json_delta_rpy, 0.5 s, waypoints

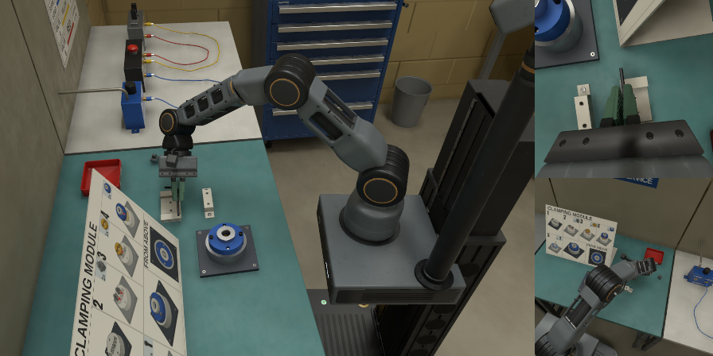R 559 -56 59, 0 63 -78, 98 15 12, 5. Base. Camera 390 777 903, -5 -73 -68, -100 3 4

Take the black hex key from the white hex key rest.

{"arm": {"position": {"x": -51.9, "y": 69.4, "z": 44.5}, "rotation": {"roll": -37.7, "pitch": -23.5, "yaw": 28.1}, "grip": 0.00}}
